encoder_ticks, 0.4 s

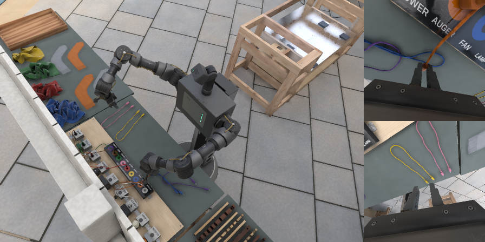R joints 124 42 -140 91 -79 40 -45, 464 -429 243, -34 6 -94, -17 -98 0, 28. L joints 92 6 -120 79 -58 26 7, 501 63 56, -29 -13 -95, 38 -92 1, 12. Torso joints 775. Base. Camera 923 640 1745, -41 -38 -83, -77 63 9
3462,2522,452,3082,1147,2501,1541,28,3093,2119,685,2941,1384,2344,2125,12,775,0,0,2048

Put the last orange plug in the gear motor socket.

3463,2522,453,3083,1147,2501,1543,27,3275,2219,707,3083,1333,2338,2084,0,775,0,0,2048
